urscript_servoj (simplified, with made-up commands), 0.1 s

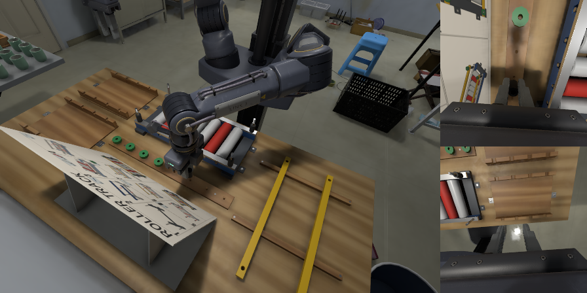R joints -17 14 -38 89 -11 73 -19, 424 -382 1060, 0 0 -100, 3 -100 0, 34. L joints 4 74 46 51 -65 81 -51, 634 68 861, 0 0 -100, -100 -2 0, 16. Torso joints 506. Camera 878 279 1372, -57 -27 -77, -50 86 7
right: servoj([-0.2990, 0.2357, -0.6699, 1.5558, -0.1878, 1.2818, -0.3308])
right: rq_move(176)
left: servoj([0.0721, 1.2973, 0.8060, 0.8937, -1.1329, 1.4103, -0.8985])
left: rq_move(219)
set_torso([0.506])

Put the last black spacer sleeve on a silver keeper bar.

right: servoj([-0.2995, 0.2350, -0.6701, 1.5571, -0.1883, 1.2808, -0.3304])
left: servoj([0.0272, 1.2475, 0.8146, 1.0023, -1.1105, 1.4172, -0.7796])
left: rq_move(255)
